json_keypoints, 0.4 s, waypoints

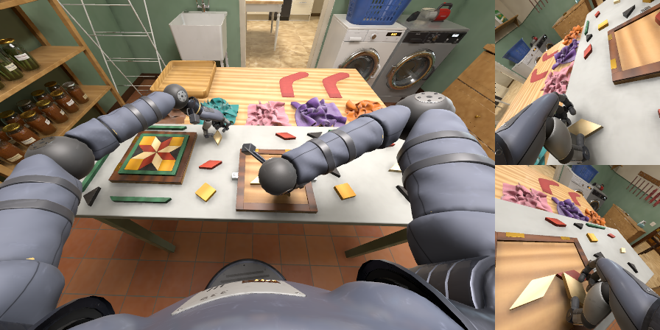R 378 -151 42, 6 3 -100, 60 -80 1, 18, tips 17 24 107, 17 68 108, 6 45 63, -10 42 56, -22 42 51. L 654 61 23, 0 -1 -100, -40 91 -1, 24, tips 17 -20 107, 17 -74 108, 6 -43 74, -10 -40 66, -22 -39 59. Camera 125 -7 502, 60 -6 -80, -11 -99 0
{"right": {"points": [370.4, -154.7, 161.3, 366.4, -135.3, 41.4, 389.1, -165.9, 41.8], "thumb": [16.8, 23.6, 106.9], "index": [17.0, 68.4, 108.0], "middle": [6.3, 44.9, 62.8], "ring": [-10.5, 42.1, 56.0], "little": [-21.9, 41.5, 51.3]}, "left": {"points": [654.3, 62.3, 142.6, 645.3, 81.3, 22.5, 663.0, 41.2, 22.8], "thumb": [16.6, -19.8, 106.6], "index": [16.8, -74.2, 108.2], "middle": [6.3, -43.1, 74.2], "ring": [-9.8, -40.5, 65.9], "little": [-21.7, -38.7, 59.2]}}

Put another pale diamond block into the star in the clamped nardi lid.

{"right": {"points": [369.9, -152.0, 158.7, 370.4, -138.2, 38.9, 384.0, -156.4, 39.1], "thumb": [16.8, 29.4, 105.0], "index": [18.1, 61.3, 105.6], "middle": [6.3, 44.4, 63.5], "ring": [-10.7, 42.4, 55.7], "little": [-21.3, 41.1, 51.7]}, "left": {"points": [656.1, 63.9, 140.1, 648.4, 83.7, 19.9, 665.6, 43.2, 20.2], "index": [16.0, -74.9, 108.1], "middle": [6.3, -43.1, 74.3], "ring": [-9.8, -40.5, 66.0], "little": [-21.5, -38.6, 59.2]}}
